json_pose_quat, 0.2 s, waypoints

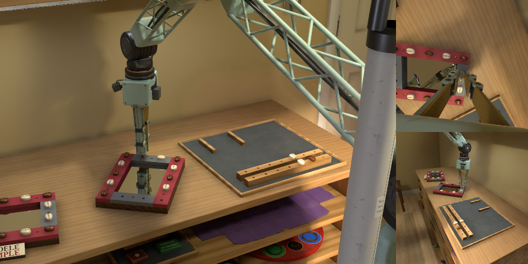R 1005 111 854, 0 0 -100, 79 -62 0, 17. Camera -496 745 1681, 79 -44 -43, -48 -88 1
{"arm": {"position": [1.005, 0.111, 0.854], "rotation": [0.002, -0.899, -0.437, 0.001], "gripper": 0.017}}

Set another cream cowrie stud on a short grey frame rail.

{"arm": {"position": [1.005, 0.111, 0.841], "rotation": [0.000, -0.899, -0.437, -0.001], "gripper": 0.012}}
